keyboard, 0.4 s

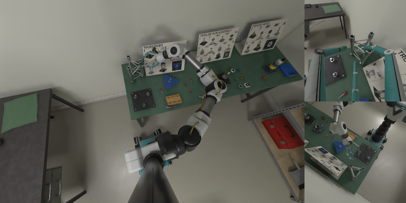R -69 763 619, -76 63 14, 44 34 83, 62, tips 0 -37 200, 33 19 199, -32 19 200. Base. Camera 1867, 0 93 36, 100 0 0

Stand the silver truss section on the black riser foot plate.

> d35 r4 w28 k2 e6 l1
